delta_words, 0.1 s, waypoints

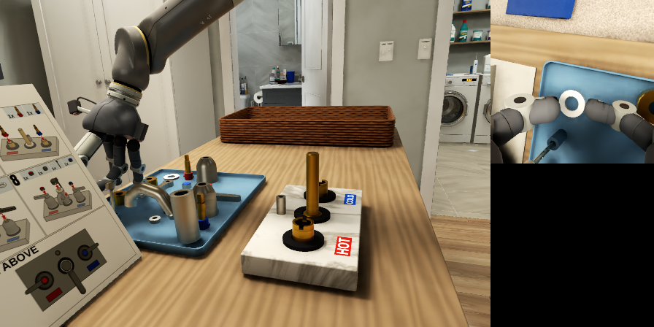R -301 213 605, -38 89 -27, 18 35 92, 23, tips 0 -24 157, 30 124 157, 0 22 160, -30 126 156. Base. Camera 1117, -1 28 96, 100 5 0

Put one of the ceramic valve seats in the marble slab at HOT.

R right 9 up 1 near 11 tipnear 1 close 1t500500500i500500500m500500500r500498502 B500500500
